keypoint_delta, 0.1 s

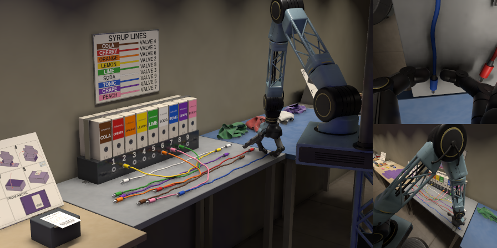R 410 773 2495, -1 98 17, -75 -12 65, 16, tips 0 -21 158, 30 125 157, 0 19 160, -30 124 158. Base. Camera 781, 0 24 97, 100 0 0

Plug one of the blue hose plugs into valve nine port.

R500502500497500503503501497t500500500i500500500m500499500r500501499 B500500500
